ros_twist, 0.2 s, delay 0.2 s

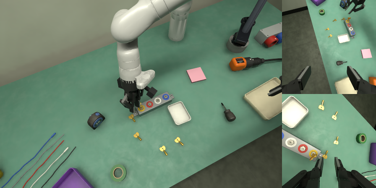R 608 -296 126, 31 18 -93, 95 -7 30, 29. L 507 109 309, 23 -33 -92, -81 -58 0, 85. Camera 814 -117 728, -38 -26 -89, -47 88 -6

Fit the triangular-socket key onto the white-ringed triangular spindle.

right_twist: {linear: {x: 0.054, y: -0.040, z: -0.111}, angular: {x: 0.94, y: 0.33, z: -0.46}}
right_gripper: {position: 0.026}
left_twist: {linear: {x: 0.000, y: 0.000, z: 0.000}, angular: {x: 0.00, y: 0.00, z: 0.00}}
left_gripper: {position: 0.085}
